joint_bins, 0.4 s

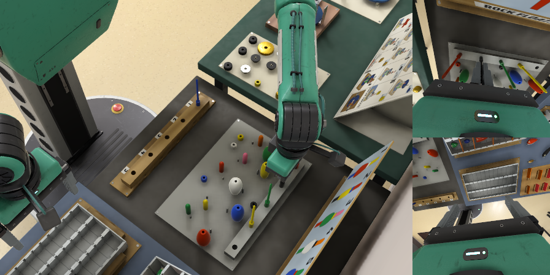R joints 113 69 -89 119 -71 106 -127, 452 -344 1063, 0 0 -100, 0 -100 0, 110. L joints 88 19 -95 75 89 -84 56, 679 69 835, 0 1 -100, 0 -100 -1, 4. Torso joints 541. Base. Camera 858 -423 1797, -33 41 -85, 79 61 -2

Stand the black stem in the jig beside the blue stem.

128 128 128 128 128 128 128 255 136 130 134 132 133 118 130 1 128 128 128 128
